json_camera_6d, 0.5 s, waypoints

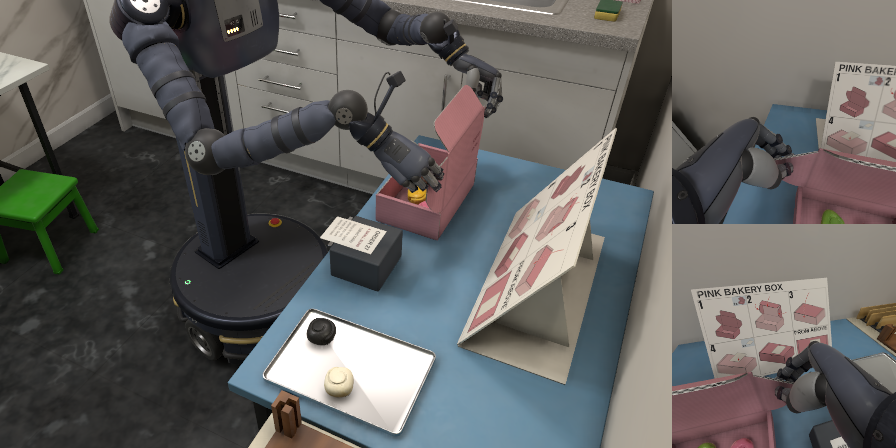R 194 -90 1198, 55 40 73, 52 51 -68, 0, tips 13 39 124, 22 50 124, 3 53 125, -10 40 59, -21 40 54. L 340 -258 1393, 3 100 4, -100 3 5, 0, tips 13 -38 124, 23 -49 125, 3 -53 126, -10 -41 58, -21 -40 53. Base. Camera 890, -3 -77 -64
{"right": {"position": [0.194, -0.090, 1.198], "rotation": [0.648, -0.758, -0.073, 0.524, 0.512, -0.681], "gripper": 0.000, "thumb": [0.013, 0.039, 0.124], "index": [0.022, 0.050, 0.124], "middle": [0.003, 0.053, 0.125], "ring": [-0.010, 0.040, 0.059], "little": [-0.021, 0.040, 0.054]}, "left": {"position": [0.340, -0.258, 1.393], "rotation": [-0.045, 0.040, -0.998, -0.999, 0.027, 0.046], "gripper": 0.000, "thumb": [0.013, -0.038, 0.124], "index": [0.023, -0.049, 0.125], "middle": [0.003, -0.053, 0.126], "ring": [-0.010, -0.041, 0.058], "little": [-0.021, -0.040, 0.053]}, "base": [0.000, 0.000, 0.000]}

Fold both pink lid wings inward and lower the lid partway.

{"right": {"position": [0.181, -0.102, 1.216], "rotation": [0.755, -0.586, -0.294, 0.167, 0.606, -0.778], "gripper": 0.000, "thumb": [0.018, 0.064, 0.112], "index": [0.020, 0.040, 0.119], "middle": [0.005, 0.039, 0.118], "ring": [-0.011, 0.042, 0.057], "little": [-0.021, 0.041, 0.052]}, "left": {"position": [0.314, -0.256, 1.393], "rotation": [0.249, -0.013, -0.968, -0.934, 0.262, -0.244], "gripper": 0.000, "thumb": [0.019, -0.064, 0.112], "index": [0.020, -0.039, 0.120], "middle": [0.005, -0.038, 0.117], "ring": [-0.010, -0.043, 0.056], "little": [-0.022, -0.042, 0.051]}, "base": [0.000, 0.000, -0.001]}
